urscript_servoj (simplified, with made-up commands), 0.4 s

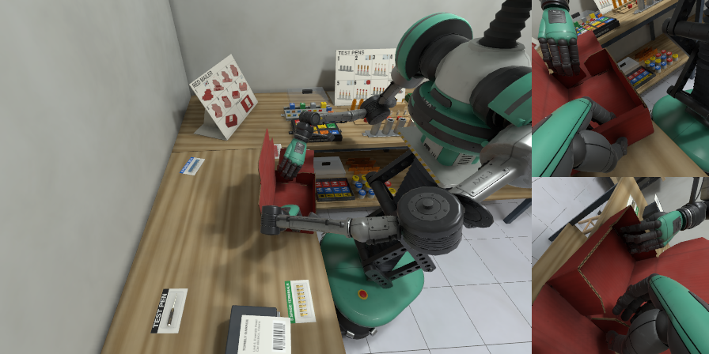R joints 6 24 -18 108 -135 66 117, 443 -117 54, 35 -7 -94, 20 98 0, 22, tips 15 29 124, 21 65 125, 4 65 125, -12 65 121, -27 65 110. L joints 67 29 -92 55 122 -76 -83, 442 129 32, -30 6 -95, 23 97 -2, 4, tips 17 -52 119, 23 -71 129, 4 -71 125, -17 -69 124, -30 -92 108. Torso joints 342. Base. Camera 565 583 713, -3 -72 -69, -100 5 -1
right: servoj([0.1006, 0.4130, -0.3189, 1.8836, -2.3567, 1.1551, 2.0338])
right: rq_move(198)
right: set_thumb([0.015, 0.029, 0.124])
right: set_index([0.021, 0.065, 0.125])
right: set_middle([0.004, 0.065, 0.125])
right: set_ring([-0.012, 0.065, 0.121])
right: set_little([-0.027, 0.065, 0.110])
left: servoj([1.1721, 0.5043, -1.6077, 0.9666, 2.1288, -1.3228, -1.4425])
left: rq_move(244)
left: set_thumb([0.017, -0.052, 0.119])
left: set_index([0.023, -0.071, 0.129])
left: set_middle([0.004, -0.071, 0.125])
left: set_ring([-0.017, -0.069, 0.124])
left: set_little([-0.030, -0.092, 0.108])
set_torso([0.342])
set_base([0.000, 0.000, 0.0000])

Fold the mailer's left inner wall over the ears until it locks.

right: servoj([0.1148, 0.4118, -0.3216, 1.8648, -2.3451, 1.1551, 2.0189])
right: rq_move(229)
right: set_thumb([0.015, 0.035, 0.124])
right: set_index([0.021, 0.059, 0.125])
right: set_middle([0.004, 0.058, 0.125])
right: set_ring([-0.012, 0.057, 0.121])
right: set_little([-0.028, 0.056, 0.110])
left: servoj([1.1672, 0.4993, -1.6119, 0.9581, 2.1247, -1.3155, -1.4395])
left: rq_move(255)
left: set_thumb([0.021, -0.075, 0.104])
left: set_index([0.022, -0.061, 0.128])
left: set_middle([0.004, -0.068, 0.124])
left: set_ring([-0.016, -0.057, 0.121])
left: set_little([-0.028, -0.093, 0.108])
set_base([0.000, 0.000, -0.0003])
